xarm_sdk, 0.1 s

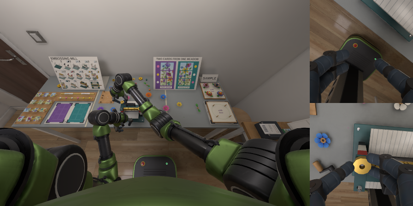R 538 254 137, 0 0 -100, 17 -99 0, 18, tips 0 -19 145, 12 16 146, -12 17 147. L 343 200 132, 0 0 -100, 52 -86 0, 38, tips 0 28 146, 12 -27 147, -12 -27 147. Base. Head 0 57. Camera 104 2 800, 54 0 -84, 0 -100 0
right.set_servo_cartesian([538.0, 254.3, 136.9, 179.9, -0.2, 9.7])
right.set_gripper_position(122)
right.move_thumb(0.0, -18.8, 144.9)
right.move_index(11.5, 16.0, 146.0)
right.move_middle(-11.5, 16.7, 146.6)
left.set_servo_cartesian([342.6, 200.1, 131.6, 179.9, 0.2, 31.1])
left.set_gripper_position(257)
left.move_thumb(0.0, 28.4, 145.5)
left.move_index(11.5, -26.6, 146.9)
left.move_middle(-11.5, -27.1, 146.6)
base.move(0.0, 0.0, 0.0)
head.move(0.0, 57.3)

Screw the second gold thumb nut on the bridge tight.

right.set_servo_cartesian([537.7, 254.1, 138.2, 179.9, -0.1, 12.7])
right.set_gripper_position(152)
right.move_thumb(0.0, -21.7, 144.8)
right.move_index(11.5, 19.6, 146.0)
right.move_middle(-11.5, 19.1, 146.5)
left.set_servo_cartesian([342.4, 200.1, 131.6, 179.9, 0.2, 31.1])
left.move_thumb(0.0, 28.1, 145.4)
left.move_index(11.5, -26.9, 147.0)
left.move_middle(-11.5, -27.1, 146.5)
